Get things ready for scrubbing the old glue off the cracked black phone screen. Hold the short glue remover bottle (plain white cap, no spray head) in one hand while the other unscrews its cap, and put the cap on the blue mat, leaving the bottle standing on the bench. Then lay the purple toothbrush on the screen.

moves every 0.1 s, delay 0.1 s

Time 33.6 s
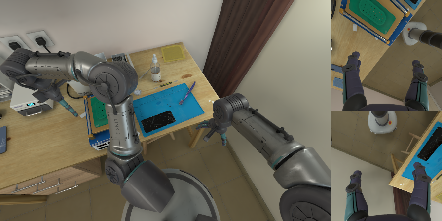C559 R536617298500600500422500563083t500450596i508549597m492549597e554561247 L415603317500600500578500437083t500550596i508451597m492451597e469561307

hold
L502504505504497501500
L505510514509492502500
L510519524516487502500
L514527533523482503500
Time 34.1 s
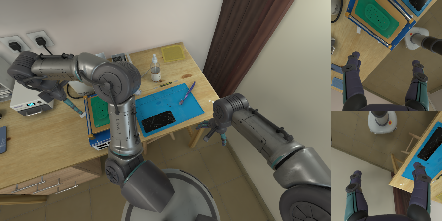C559 R536617298500600500422500563083t500450596i508549597m492549597e554561247 L416606321498600509582507444083t500550596i508451597m492451597e471561308

L516531538527479502500e521506504
L516532540529478499500e517507504
L515530540530479497500e510505503
L514527539529481496500e505504503
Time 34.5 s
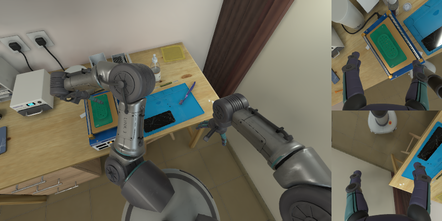C559 R536617298500600500422500563083t500450596i508549597m492549597e554561247 L422619338489589545594524477083t500550596i508451597m492451597e479563309

L513524537528483495500e500506507
L512522535527485493500e499511513
L511520534526487492500e500518518
L511519535527488491500e501524522
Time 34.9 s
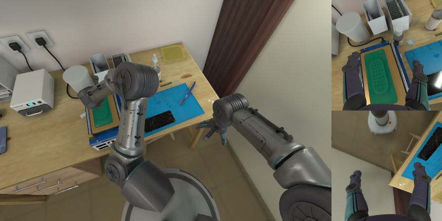C559 R536617298500600500422500563083t500450596i508549597m492549597e554561247 L428629354481567572598518509083t500550596i508451597m492451597e480567312

L510516531525490492500
L507514525521492493500
L504509516514495495500
L502503507
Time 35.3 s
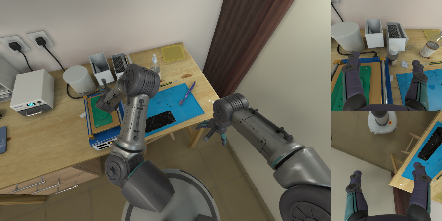C559 R536617298500600500422500563083t500450596i508549597m492549597e554561247 L431636366476543587597502525083t500550596i508451597m492451597e480577321

hold
L500499500
hold
hold
L500503506496496497500t500498500i500502500m500502500
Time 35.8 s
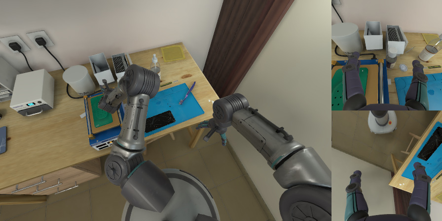C559 R536617298500600500422500563083t500450596i508549597m492549597e554561247 L432636367476541588597500526083t500550596i508451597m492451597e480579322

L501506512491492493500t500494500i500506500m500506500
L499507518486486489500t500491500i500509500m500509500
L498507521482482486500t500490500i500510500m500510500
L505509520481479486500t500493501i500502501m500502501e482490496
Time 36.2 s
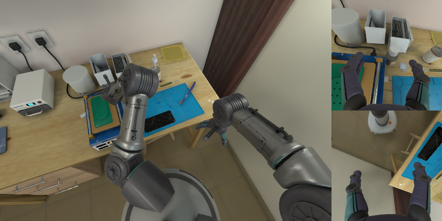C559 R536617298500600500422500563083t500450596i508549597m492549597e554561247 L431639373470557577591494541073t500543596i508458597m492458597e479576321

L513513519481477488500t500485501i500511501m500511501
L527517520481475491500t500503500i500502500m500502500
L537520519482475491500t500502499e481518513
L535519515485480493500t500502499i500498499m500498499e488525516
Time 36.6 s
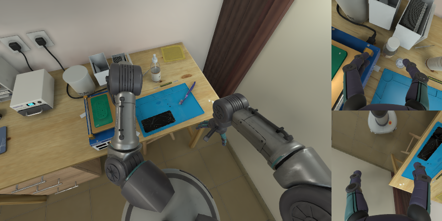C559 R536617298500600500422500563083t500450596i508549597m492549597e554561247 L440646382461580546571494570059t500536597i508465598m492465598e470574320

L526514512490487496500t500485500i500511500m500511500e496525514
L514508506t500500499i500499499m500499499e501516508
L505503502499498500500t500496500i500502500m500502500e501506503
R500499499 Lt500506499i500496499m500496499
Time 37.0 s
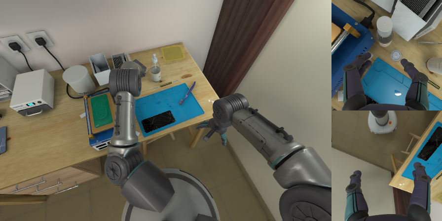C559 R536617298500600500422500563083t500450596i508549597m492549597e554561247 L449651385459586530559500581052t500531597i508468597m492468597e468583326

hold
L498501500t500501500i500501500m500501500
L490504505500499500500t500496500i500505500m500505500
L481509511499497499500t500494500
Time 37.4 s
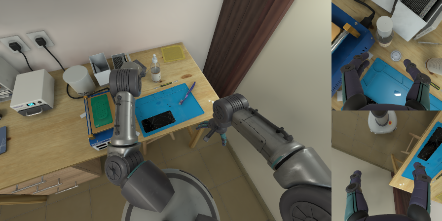C559 R536617298500600500422500563083t500450596i508549597m492549597e554561247 L448651386459586530558500581056t500534596i508466597m492466597e467584326

L473514516499496499500i500505500m500505500
L469516518500495499500t500498500i500505500m500505500
L471513517500495500500i500505500m500505500
L476508513500496500500t500499500i500505500m500505500
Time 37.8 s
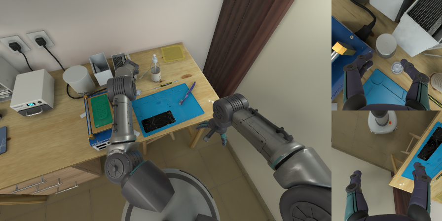C559 R536617298500600500422500563083t500450596i508549597m492549597e554561247 L437657392458587526553500585045t500529596i508473597m492473597e461596330

L486503507t500498500i500505500m500505500
L495500502t500497500i500505500m500505500
Lt500496500i500505500m500505500
Lt500495500i500505500m500505500
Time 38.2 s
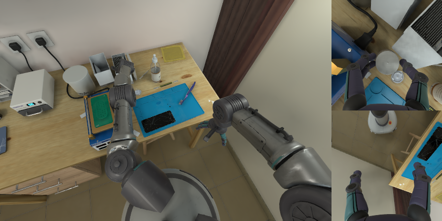C559 R536617298500600500422500563083t500450596i508549597m492549597e554561247 L432659395458587525551500586037t500527596i508478597m492478597e458609331

Lt500495500i500505500m500505500
Lt500495500i500505500m500505500
Lt500499500i500505500m500501500
Lt500495499i500504499m500504499
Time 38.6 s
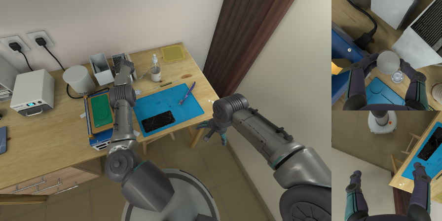C559 R536617298500600500422500563083t500450596i508549597m492549597e554561247 L432659395458587525551500586030t500524597i508482597m492481597e458609331

Lt500485496i500509497m500511497
Lt500477491i500515494m500516494
Lt500476490i500516493m500518493
L500498500i500518493m500519493
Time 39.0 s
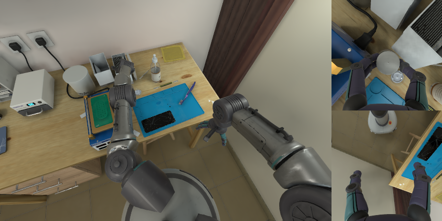C559 R536617298500600500422500563083t500450596i508549597m492549597e554561247 L432659395458587525551500586027t500522596i508483597m492482597e458609331

L500491500
L500484500t500478491
L500480499
L500479499
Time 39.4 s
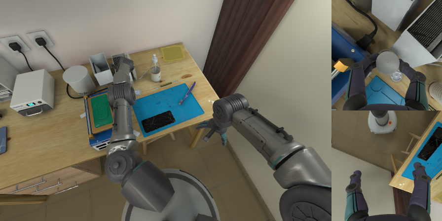C559 R536617298500600500422500563083t500450596i508549597m492549597e554561247 L432655395458587525551500586027t500521596i508483597m492482597e458606331

L500486500
L500494500
hold
hold
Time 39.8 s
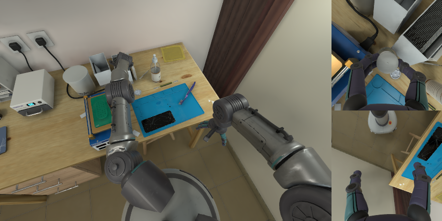C559 R536617298500600500422500563083t500450596i508549597m492549597e554561247 L432650395458587525551500586027t500521596i508483597m492482597e458602330

L508498503500505500500
L517497507499511500500
L528496511498519499500
L535497512497525499500
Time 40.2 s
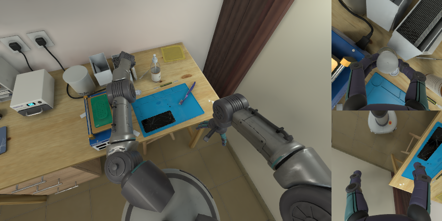C559 R536617298500600500422500563083t500450596i508549597m492549597e554561247 L437649397461587528560501580027t500521596i508483597m492482597e459602330

L540499512497529498500
L541503510498531498500
L541507508498532498500
L538511505498531498500
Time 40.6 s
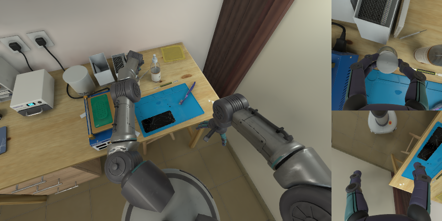C559 R536617298500600500422500563083t500450596i508549597m492549597e554561247 L454650402478589539588502548027t500521596i508483597m492482597e463602331

L529515503498524498500
L518517501499516498500
L509515500500509499500
L503511499
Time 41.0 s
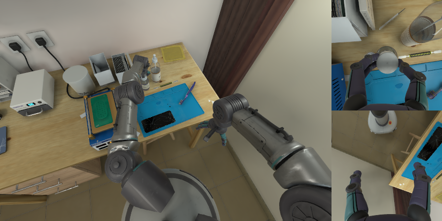C559 R536617298500600500422500563083t500450596i508549597m492549597e554561247 L465657404492591541598500518027t500521596i508483597m492482597e465606331

L501505499
hold
hold
L499504500
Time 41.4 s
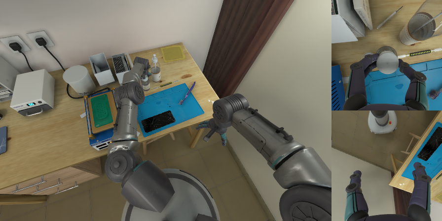C559 R536617298500600500422500563083t500450596i508549597m492549597e554561247 L465658404493590542599500516026t500521595i508484596m492482596e465607332

hold
hold
L499504502500499500500t500483495i500514496m500514496
L499504505502499501500t500494499i500505499m500505499
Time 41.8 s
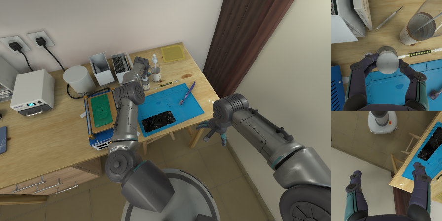C559 R536617298500600500422500563083t500450596i508549597m492549597e554561247 L465658404493590542599500517027t500521595i508484596m492482596e465607332

L499503506503500501500t500501500i500499500m500500501
L499503505503500500500m500499500
L499502503
Lt500501500i500499500m500499500
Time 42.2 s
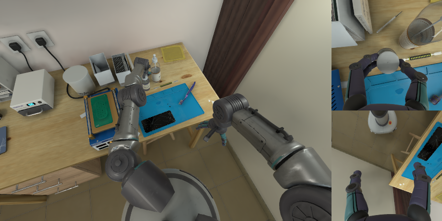C559 R536617298500600500422500563083t500450596i508549597m492549597e554561247 L465658406492589546599500517031t500523596i508482597m492481597e466610332

Lt500503500i500498500m500497500
L500499500t500507500i500491500m500492500
L500494497t500509500i500487500m500489500e492485500
L501488494t500511500i500487500m500488500e484473498
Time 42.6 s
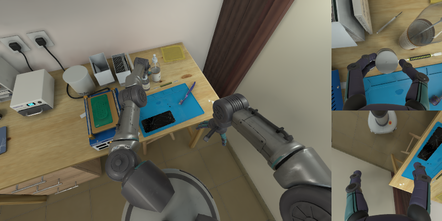C559 R536617298500600500422500563083t500450596i508549597m492549597e554561247 L465658406492589546599500517040t500528596i508477597m492476597e467611332

L502481490t500511500i500488500m500488500
L502478488t500512500i500489500m500488500
L501480489t500510501i500488500m500488500
L500485492t500509501i500490500m500491500
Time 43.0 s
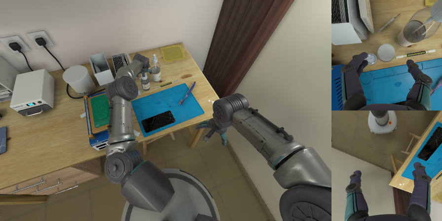C559 R536617298500600500422500563083t500450596i508549597m492549597e554561247 L466650402492589546599500517069t500542596i508462597m492461597e460599330

L500492495t500504500
L500497498
Lm500499500
hold
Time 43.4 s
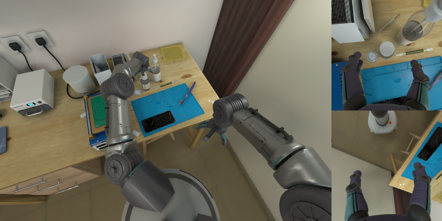C559 R536617298500600500422500563083t500450596i508549597m492549597e554561247 L466647401492589546599500517082t500547596i508453597m492454597e458594329

L501499499t500501500m500499500
L505495496503499502500
L509490492507498503500
L511487490512496505500
L510487490517494506500e526467488
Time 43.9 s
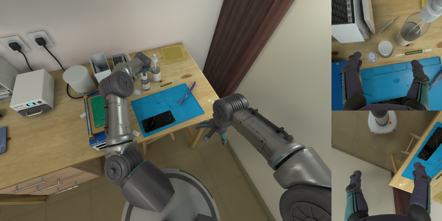C559 R536617298500600500422500563083t500450596i508549597m492549597e554561247 L468645399490586550598501518083t500548596i508453597m492453597e458589327

L508490492518494506500e540471488
L506492493516494505500e549481488
L504495494514495504500e552492489
L503497494513495504500e544500491
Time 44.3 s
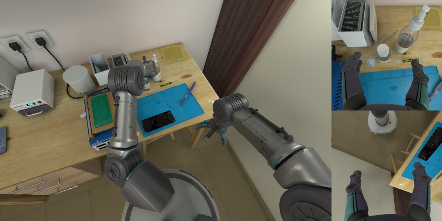C559 R536617298500600500422500563083t500450596i508549597m492549597e554561247 L471641396478570567596505527083t500548596i508453597m492453597e473578323

L504499494515494505500e526503495
L505501494520494506500e512506500
L506504495525494507500
L507508494529494508500
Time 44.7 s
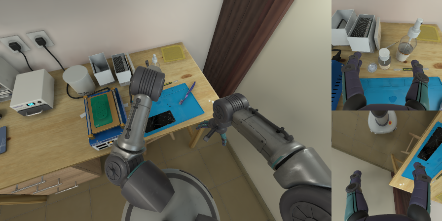C559 R536617298500600500422500563083t500450596i508549597m492549597e554561247 L472640394467551579593506535083t500548596i508453597m492453597e485579320

L507509493526495507500
L506507493520496505500
L503503495512497503500
hold
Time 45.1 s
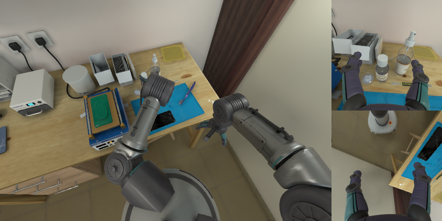C559 R536617298500600500422500563083t500450596i508549597m492549597e554561247 L475643391457517589590501543083t500548596i508453597m492453597e493589323

hold
hold
R500501500 L499501500
R500506500e500506500 L499506500e500506500
R500514500e500514500 L500514500e500514500
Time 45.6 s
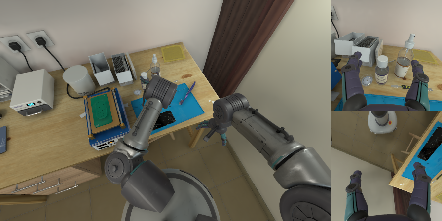C559 R536617298500600500422500563083t500450596i508549597m492549597e554561247 L475643391456513589590500544083t500548596i508453597m492453597e494590323

R500521499e500520500 L500521500e500521500
R500526499e500522501 L500526500e501525501
R500525500e500522501 L500525500e501525501
R500521500e500521501 L500521500e500521500
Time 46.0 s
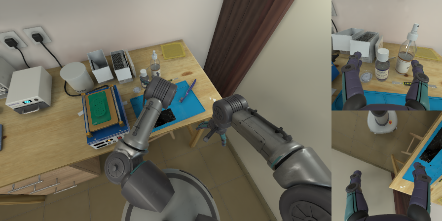C559 R536618298500600500422500563083t500450596i508549597m492549597e554561247 L475645391456513589590500544083t500548596i508453597m492453597e494592323

R499520500e500521500 L500520499e500520500
R499520500e500521500 L500520499e500520500
R500520500e500521500 L500520500e500520500
R500518500e500520499 L500518500e500519500
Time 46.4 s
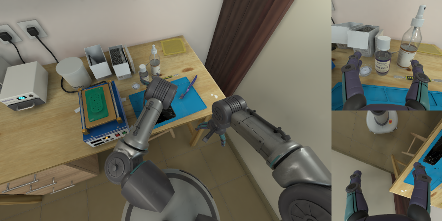C559 R536619298500600500422500563083t500450596i508549597m492549597e554562247 L475645390456513589590500544083t500548596i508453597m492453597e494592323

R500514499e500519498 L500514500e499515498
Re500512498 Le500508498
hold
hold
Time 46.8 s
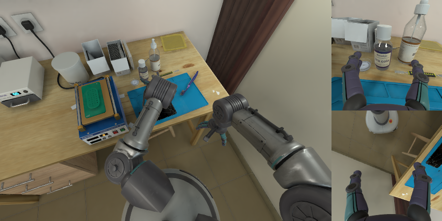C559 R536617298500600500422500563083t500450596i508549597m492549597e554561247 L475643391456513589590500544083t500548596i508453597m492453597e494590323

hold
hold
L493506509t500499500i500501500m500501500
L487511518t500495500i500504500m500505500
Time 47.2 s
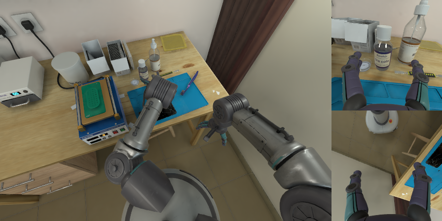C559 R536617298500600500422500563083t500450596i508549597m492549597e554561247 L475643391456513589590500544083t500548596i508453597m492453597e494590323

L482516526
R500500500 L480517529t500496500i500504500m500504500
L482514527t500497500i500504500m500504500
L487509522t500497500m500504500
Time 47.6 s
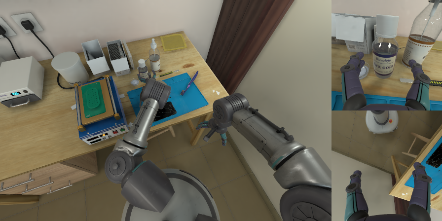C559 R536617298500600500422500563083t500450596i508549597m492549597e554561247 L469649401456513589590500544074t500543596i508458597m492458597e488600328

L493504512500500499500i500503500m500504500
Lt500497500i500503500m500504500
L500500500i500503500m500504500
Lt500497500i500503500m500504500
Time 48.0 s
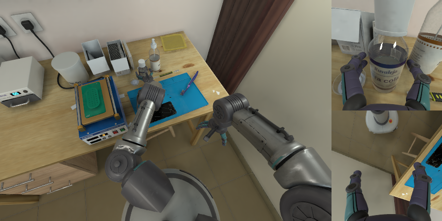C559 R536617298500600500422500563083t500450596i508549597m492549597e554561247 L465652406456514589590500545066t500540597i508462597m492462597e485606329

Lt500497500i500504500m500504500
Lm500504500
Lt500497500i500504500m500504500
Lt500497500i500504500m500504500
Lt500497500i500504500m500505500
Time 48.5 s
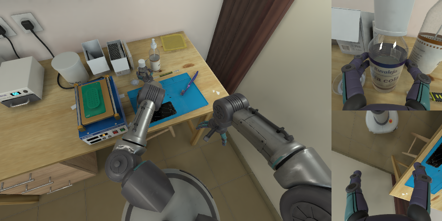C559 R536617298500600500422500563083t500450596i508549597m492549597e554561247 L465652406456514589590499544057t500536597i508466597m492468597e485606329

Lt500497500i500504500m500500499
Lt500497500i500504500m500499500
Lt500496500i500504500
Lt500501499i500501499
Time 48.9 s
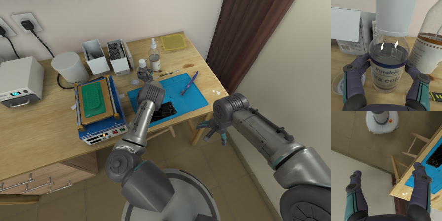C559 R536617298500600500422500563083t500450596i508549597m492549597e554561247 L465652406456514589590499544051t500533596i508471597m492470597e485606329

Lt500492499i500506499m500508499
Lt500483497i500513498m500515498
L500498500t500476495i500518497m500519497
L500491500i500518497
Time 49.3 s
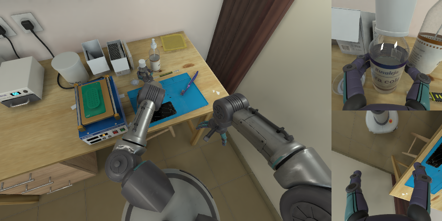C559 R536617298500600500422500563083t500450596i508549597m492549597e554561247 L465652406456514589590499544047t500531596i508472597m492471596e485606329

L500484500t500476494i500520496m500520496
L500480499i500520496m500520496
L499479499
L499486499
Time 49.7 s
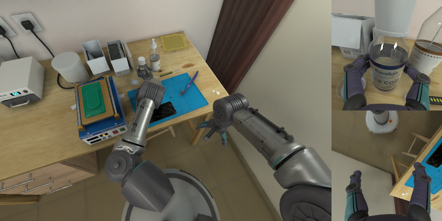C559 R536617298500600500422500563083t500450596i508549597m492549597e554561247 L465646406456514589590499544045t500529595i508473597m492472596e485601329

hold
L500499500
hold
Rt500502500i500499500m500499500 L501499498
